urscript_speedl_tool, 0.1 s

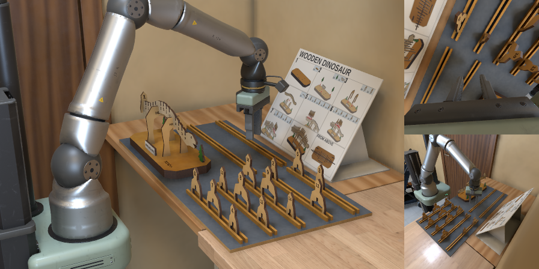R 119 629 1714, -1 100 0, -50 0 -87, 34. Base. Camera 750, -1 34 94, 100 3 0

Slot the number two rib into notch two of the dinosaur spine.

speedl(in_tool([0.192, 0.089, 0.046, 0.00, -0.01, 0.41]), a=5)
rq_move(175)
set_base([0.000, 0.000, 0.00])
